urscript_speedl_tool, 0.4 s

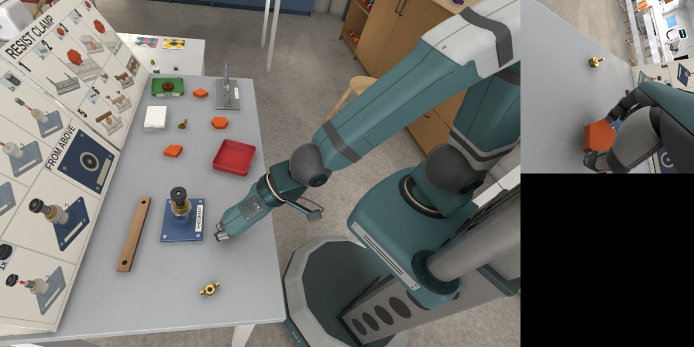R -9 508 276, -28 91 30, -75 -2 -66, 29, tips 15 15 125, 15 73 125, 6 45 64. Base. Camera 539, 9 75 65, 99 -11 0

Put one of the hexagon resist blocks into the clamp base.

speedl(in_tool([-0.077, -0.124, -0.036, -0.07, 0.09, 0.57]), a=5)
rq_move(218)
set_thumb([0.000, 0.000, 0.000])
set_index([0.000, 0.000, 0.000])
set_middle([0.000, 0.000, 0.000])
set_base([0.000, 0.000, 0.000])
